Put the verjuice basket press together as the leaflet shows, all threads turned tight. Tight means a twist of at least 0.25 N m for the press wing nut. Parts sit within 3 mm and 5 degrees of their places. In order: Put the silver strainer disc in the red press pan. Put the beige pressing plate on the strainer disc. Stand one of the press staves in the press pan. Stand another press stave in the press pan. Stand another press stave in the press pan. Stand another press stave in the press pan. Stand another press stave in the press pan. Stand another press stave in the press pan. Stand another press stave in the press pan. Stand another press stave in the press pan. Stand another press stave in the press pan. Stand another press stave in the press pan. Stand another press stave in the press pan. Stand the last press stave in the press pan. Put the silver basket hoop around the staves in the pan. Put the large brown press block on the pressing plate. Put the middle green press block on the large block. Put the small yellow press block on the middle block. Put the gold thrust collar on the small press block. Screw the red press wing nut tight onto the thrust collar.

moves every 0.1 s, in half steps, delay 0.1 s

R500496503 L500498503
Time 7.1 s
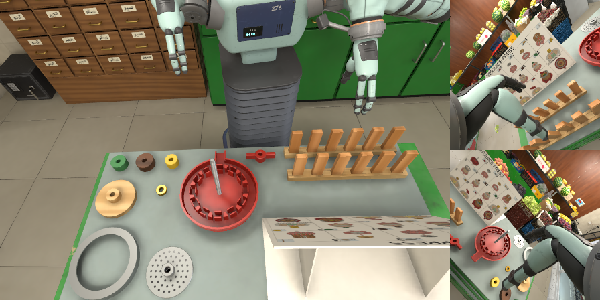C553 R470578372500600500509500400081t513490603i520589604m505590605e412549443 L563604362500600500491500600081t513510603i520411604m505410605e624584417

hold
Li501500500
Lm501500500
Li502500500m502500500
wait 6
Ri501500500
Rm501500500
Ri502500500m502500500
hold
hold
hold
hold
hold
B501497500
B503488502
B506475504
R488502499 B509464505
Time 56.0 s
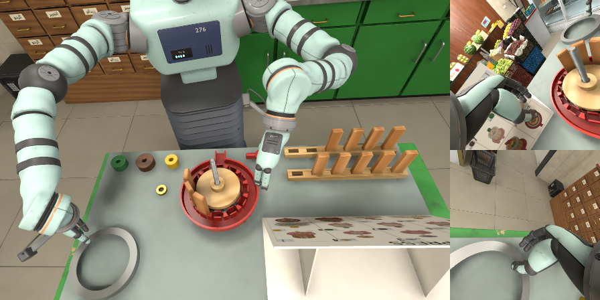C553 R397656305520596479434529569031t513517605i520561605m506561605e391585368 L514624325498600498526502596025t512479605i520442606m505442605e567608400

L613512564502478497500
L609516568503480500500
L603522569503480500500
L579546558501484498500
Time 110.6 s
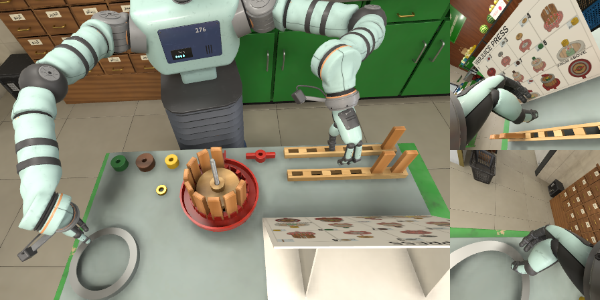C553 R398656305520596479434529569031t513517605i520561605m506561605e391585368 L557626338499600501463499593025t513480605i520442606m505442605e587596423

L619512530498542499500
L613520528500540500500
L589544522500530500500
L559564516500518497500t500495500i500504500m500503500
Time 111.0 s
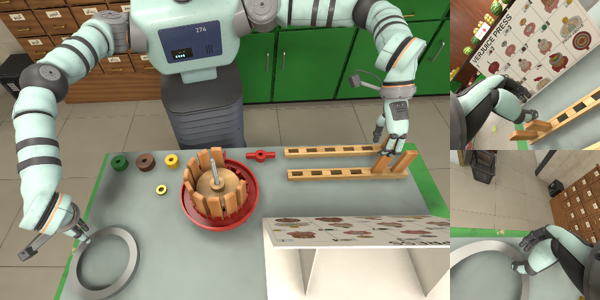C553 R398656305520596479434529569031t513517605i520561605m506561605e391586368 L584629344499600500494500600025t513480605i520442606m505442605e594597440

L528560510500508497500t500493500i500506500m500505500
L506542505i500507500m500505500
L498520503t500494500i500507500m500506500
Lt500494500i500507500m500506500
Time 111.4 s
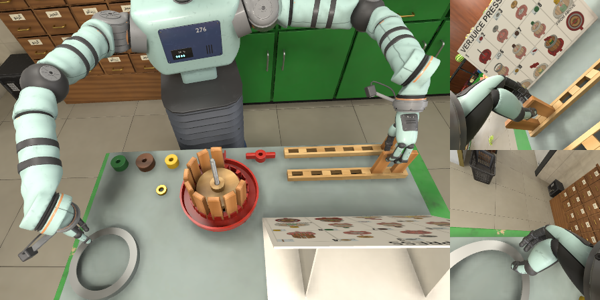C553 R398656305520596479434529569031t513517605i520561605m506561605e391586368 L593642346500600500502500600016t513475605i520447606m505446606e595601443

Lt500494500i500507500m500506500
Lt500498499i500503499m500502499
Lt501493497i499504498m500502498
L499494502t501490497i499504498m500502498
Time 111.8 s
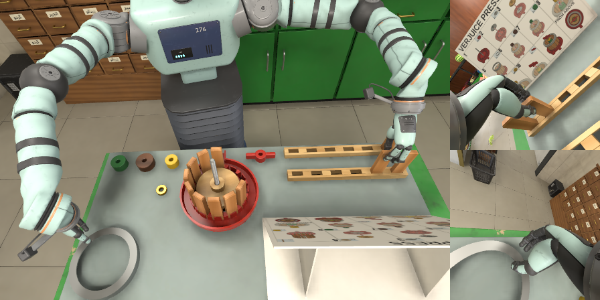C553 R398656305520596479434529569031t513517605i520561605m506561605e391586368 L592643346500600500502500600009t512473606i520452606m505450606e595602443

L499478502t501490497m500503499
L493460502
L475438503500502500500t501492498
L449424503500506500500
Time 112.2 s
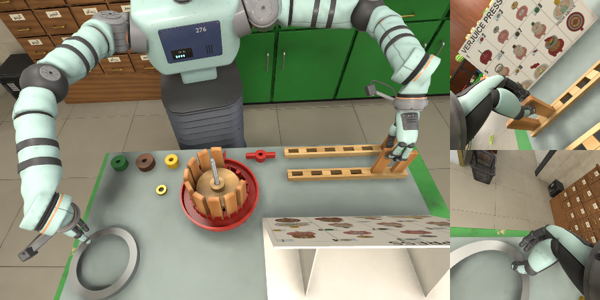C553 R398656305520596479434529569031t513517605i520561605m506561605e391586368 L592639346500600500502500600008t513471605i520451606m505450606e595600443

L413440503500512500500
L385462504500518500500
L375474503500520500500
L372480504500520500500
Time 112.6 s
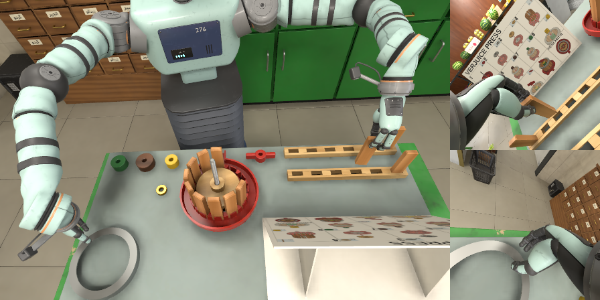C553 R398656305520596479434529569031t513517605i520561605m506561605e391586368 L575627346500600500510500599008t513471605i520451606m505450606e594596440

L372482504502520501500
L371482505500520503500
L372482504499520502500
L372482504499520502500
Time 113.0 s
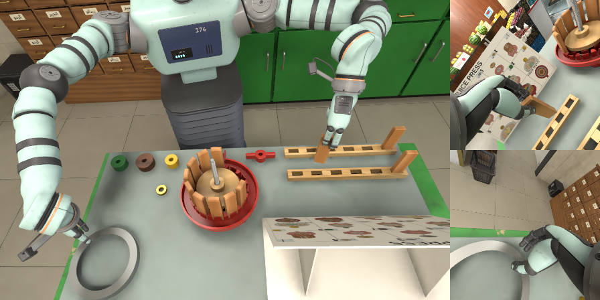C553 R398656305520596479434529569031t513517605i520561605m506561605e391586368 L547624347500600500525500597008t513471605i520451606m505450606e591597430

L374482505502520501500
L374482505502522501500
L374482505499522502500
L377486505499520502500
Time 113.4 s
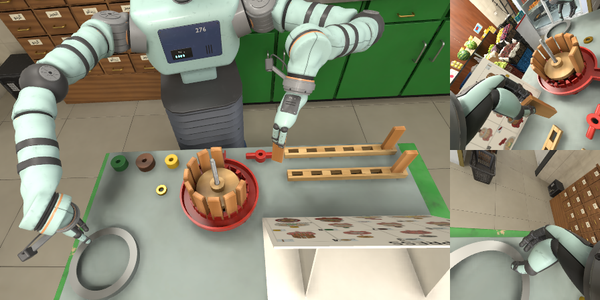C553 R398656305520596479434529569031t513517605i520561605m506561605e391585368 L516620347500600501542499591008t513471605i520451606m505450606e579597411

L387502505499516502500
L402520504499512502500
L443528504
L482528504
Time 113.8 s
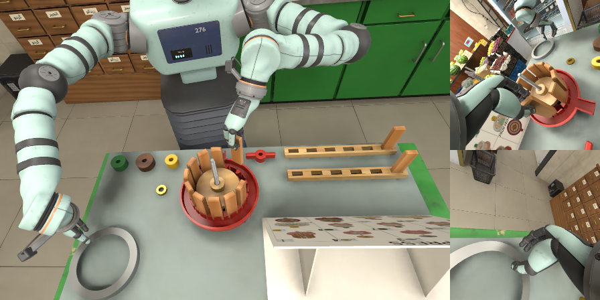C553 R397656305520596479434529569031t513517605i520561605m506561605e391585368 L494622347500600500551500586008t513471605i520451606m505450606e569598401

L500516503
hold
L500496503
hold
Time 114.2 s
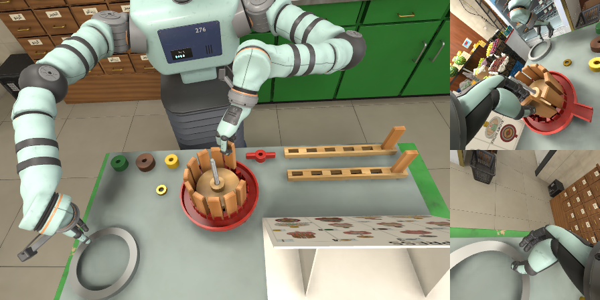C553 R398656305520596479434529569031t513517605i520561605m506561605e391585368 L492626347500600500551500586008t513471605i520451606m505450606e568600400

hold
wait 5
L499498502
hold
hold
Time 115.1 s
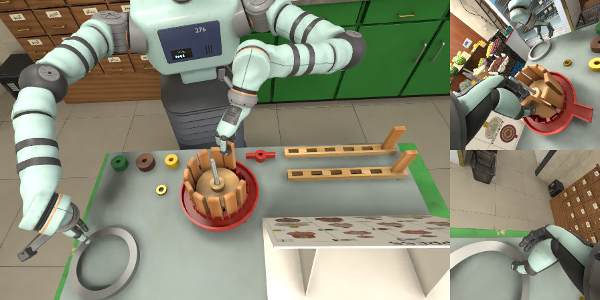C553 R397656305520596479434529569031t513517605i520561605m506561605e391585368 L492626347500600500551500586008t513471605i520451606m505450606e568600400

hold
L502498501500498500500t502492498i499506498m500504498
L503500500500494500500
L503502500500492500500
L503502500500492500500e497512498
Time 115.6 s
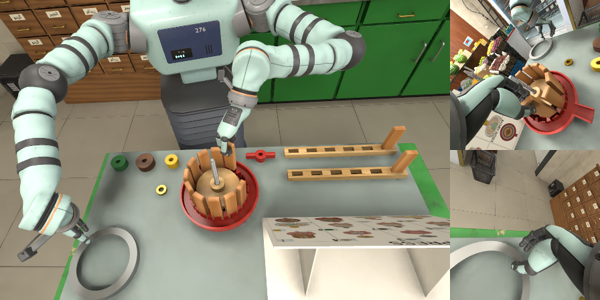C553 R397656305520596479434529569031t513517605i520561605m506561605e391585368 L492626347500600500549500587008t513472605i521452606m506450605e568600400

L502508501e500516500
L502516501
L500518503
L500520503
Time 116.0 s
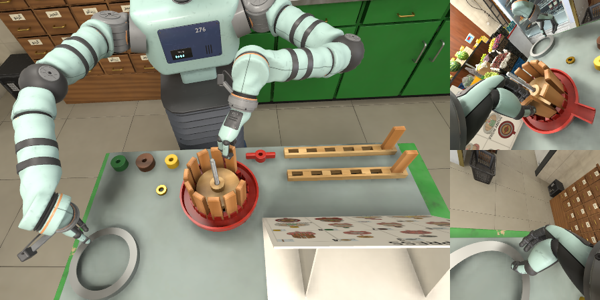C553 R397656305520596479434529569031t513517605i520561605m506561605e391585368 L492629346500600500547500589008t513472605i521452606m506450605e568602400

L500520503
L500518503
L500510503
hold
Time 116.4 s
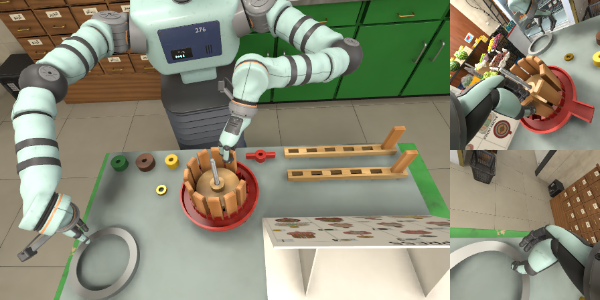C553 R397656305520596479434529569031t513517605i520561605m506561605e391585368 L492634347500600500547500588008t513472605i521452606m506450605e568605400

hold
Lt501494498i499504499m500502499
L500496500t500498500i500501500m500501500
Lt500501500i500499500m500499500
L500494503t500501500i500499500m500499500
